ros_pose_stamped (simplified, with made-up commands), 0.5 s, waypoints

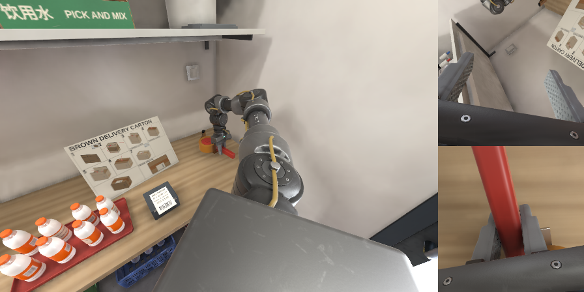R 316 -727 86, -14 6 -99, 39 92 0, 22. L 577 -35 464, -23 -95 -22, 76 -3 -64, 84. Base. Head -68 38. Camera 82 -81 661, 29 -73 -61, -93 -37 0
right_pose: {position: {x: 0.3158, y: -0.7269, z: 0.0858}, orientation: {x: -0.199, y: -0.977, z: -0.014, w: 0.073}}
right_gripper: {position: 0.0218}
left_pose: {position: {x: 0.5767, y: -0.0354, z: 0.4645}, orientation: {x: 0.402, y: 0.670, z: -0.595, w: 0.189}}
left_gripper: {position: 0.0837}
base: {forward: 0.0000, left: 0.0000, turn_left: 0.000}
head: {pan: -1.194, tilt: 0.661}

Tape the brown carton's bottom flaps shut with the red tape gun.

right_pose: {position: {x: 0.3807, y: -0.6989, z: 0.1428}, orientation: {x: -0.038, y: -0.998, z: -0.015, w: -0.052}}
right_gripper: {position: 0.0000}
left_pose: {position: {x: 0.5764, y: -0.0347, z: 0.4646}, orientation: {x: 0.402, y: 0.670, z: -0.595, w: 0.190}}
